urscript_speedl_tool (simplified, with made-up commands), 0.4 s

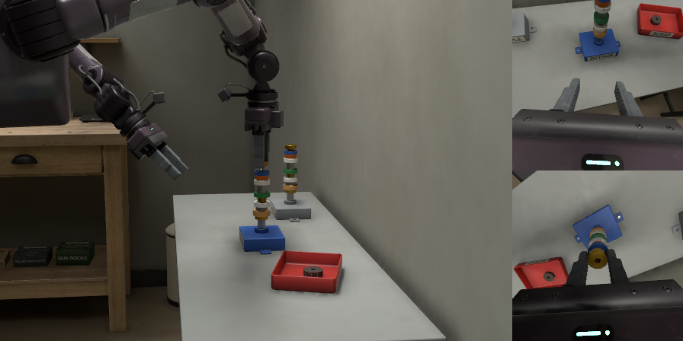R 12 278 1623, -1 100 0, 27 0 96, 28. L -174 304 1655, 70 70 -12, -17 0 -99, 52. Base. Camera 467, 0 18 98, 100 0 0

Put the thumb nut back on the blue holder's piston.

right: speedl(in_tool([0.000, 0.001, 0.010, 0.00, 0.00, 0.00]), a=5)
right: rq_move(255)
left: speedl(in_tool([0.000, 0.000, 0.000, 0.00, 0.00, 0.00]), a=5)
left: rq_move(134)
set_base([0.000, 0.000, 0.000])
